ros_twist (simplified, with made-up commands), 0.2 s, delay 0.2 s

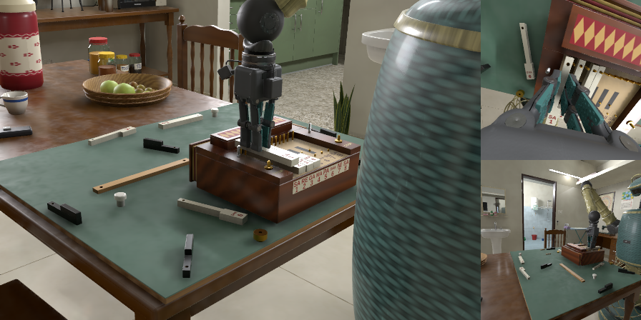R 524 -91 148, 0 0 -100, -1 -100 0, 12. Base. Camera -169 682 508, 64 -68 -36, -72 -70 3

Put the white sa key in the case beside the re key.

twist: {linear: {x: 0.000, y: -0.002, z: -0.012}, angular: {x: 0.00, y: 0.00, z: 0.00}}
gripper: {position: 0.008}
cmd_vel: {linear: {x: 0.000, y: 0.000}, angular: {z: 0.00}}
